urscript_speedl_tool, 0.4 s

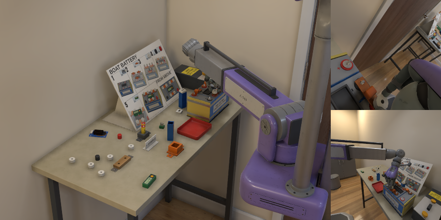R 229 1109 2090, 0 100 1, 97 0 -22, 2, tips 14 32 122, 15 65 123, 7 32 70, -8 28 64, -17 31 56. Base. Camera 1245, 0 50 86, 100 0 0

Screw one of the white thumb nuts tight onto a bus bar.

speedl(in_tool([0.001, 0.001, -0.006, 0.00, 0.00, 0.13]), a=5)
rq_move(241)
set_thumb([-0.006, -0.030, 0.008])
set_index([-0.003, 0.031, 0.005])
set_middle([0.000, 0.000, 0.000])
set_ring([0.000, 0.000, 0.001])
set_little([0.000, 0.000, 0.000])
set_base([0.000, 0.000, 0.000])
